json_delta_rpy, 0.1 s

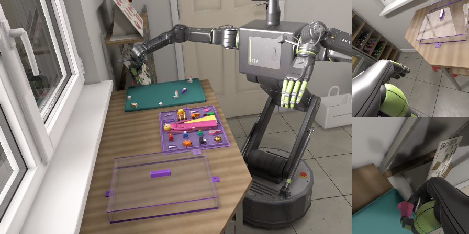R 337 -679 63, 0 0 -100, -37 -93 0, 14, tips 15 26 124, 15 67 125, 6 43 68, -10 40 60, -21 40 55. L 454 287 242, 0 0 -100, -100 0 0, 96, tips 15 12 123, 21 -106 124, 4 -106 125, -13 -107 122, -28 -104 102. Base. Camera 1428 668 762, -62 -61 -49, -65 75 -11

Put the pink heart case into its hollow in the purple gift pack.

{"right": {"position": {"x": -0.8, "y": 10.9, "z": 4.7}, "rotation": {"roll": 0.0, "pitch": -0.1, "yaw": 5.8}, "grip": 0.00}}
